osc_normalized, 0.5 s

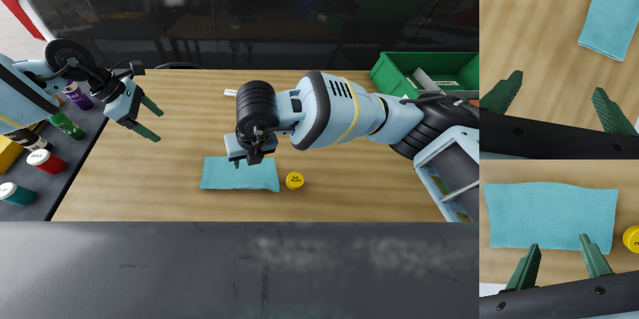R 413 -20 110, 12 4 -99, 24 -97 -1, 51. L 514 241 150, 6 -42 -91, -99 -16 1, 93. Base. Head 0 58. Camera 164 0 517, 53 0 -85, 0 -100 0

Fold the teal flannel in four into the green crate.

[0.065, 0.113, 0.028, -0.019, 0.025, -0.432, 0.01, 0.000, 0.000, 0.000, 0.000, 0.000, 0.000, -0.69, 0.000, 0.000, 0.000, 0.000, 0.000]
